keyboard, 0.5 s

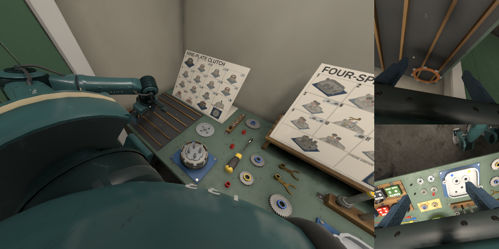R 438 150 -279, 0 100 0, -72 0 69, 110. L -219 430 477, -35 91 22, -53 0 -85, 107. Base. Head 44 46. Camera 501, 0 72 69, 100 0 0

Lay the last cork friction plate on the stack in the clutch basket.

L> a80 f17 w66 e9
